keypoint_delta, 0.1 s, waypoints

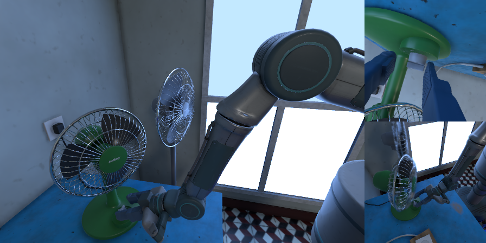R -190 486 379, -87 46 17, -20 -1 -98, 50. Camera 549, 0 40 91, 100 0 0

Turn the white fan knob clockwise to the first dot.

R551473489500499500500499500
